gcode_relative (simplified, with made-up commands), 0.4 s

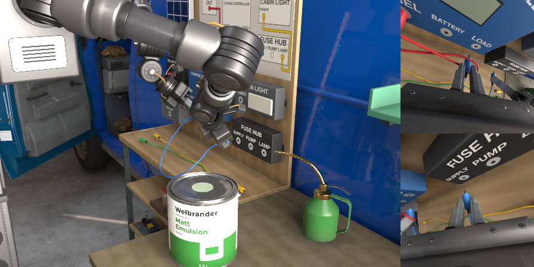R 549 -165 945, 56 40 -72, -1 -87 -49, 13. L 539 -27 1003, 67 -23 -71, 2 -95 32, 11. Base. Camera -140 -1157 1387, 49 81 -33, 85 -52 -1

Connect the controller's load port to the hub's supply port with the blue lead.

T1 G91 G1 X6.3 Y-0.1 Z-0.4 A0.1 B-0.2 C0.2 S0.2
T2 G91 G1 X7.0 Y-1.6 Z0.2 A-0.1 B-0.2 C-0.3 S0.0
